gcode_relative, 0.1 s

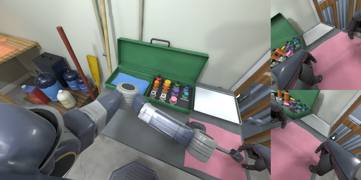R 357 -369 31, -2 15 -99, 100 8 -1, 29, tips 15 17 124, 15 77 126, 7 44 74, -10 41 66, -21 39 60. L 363 -174 30, -2 -15 -99, -100 9 0, 29, tips 15 -16 124, 15 -78 125, 7 -44 74, -10 -40 66, -22 -39 60. Base. Head 22 50. Camera 104 27 588, 59 24 -77, 38 -93 0

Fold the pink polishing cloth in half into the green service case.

T1 G91 G1 X1.2 Y0.4 Z-1.4
T2 G91 G1 X0.3 Y0.0 Z-0.8
